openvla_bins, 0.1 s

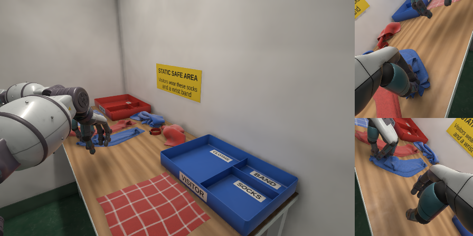R -323 111 781, -1 93 36, 24 -35 91, 44, tips 21 26 153, 30 90 155, 6 90 154. L -478 105 985, -2 93 36, -100 -3 3, 0, tips 21 -48 153, 30 -60 154, 6 -63 154. Base. Camera 477, 1 -93 -36

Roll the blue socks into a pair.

128 128 128 128 128 128 95 128 128 128 128 128 128 128 128 128 131 124 127 128 126 131 0 128 128 128 128 128 128 128 128 128 128 128 128
